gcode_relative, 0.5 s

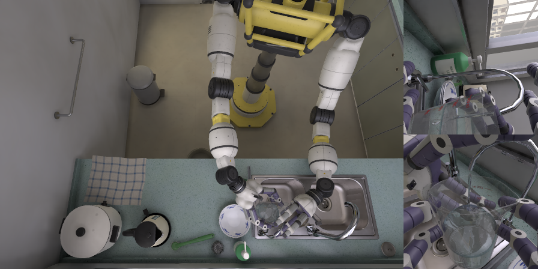R 1055 188 119, 31 83 -46, 94 -33 5, 104, tips 29 -66 234, 29 63 234, -29 61 234, -29 -64 234. L 1122 231 150, 80 -59 -2, -8 -15 99, 202, tips 29 117 235, 29 -117 235, -29 -117 234, -29 117 235. Camera 1107 -162 1389, -28 -9 -96, -28 96 -1

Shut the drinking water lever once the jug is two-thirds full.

T1 G91 G1 X0.0 Y0.0 Z0.0 A0.0 B0.0 C0.0 S89.0
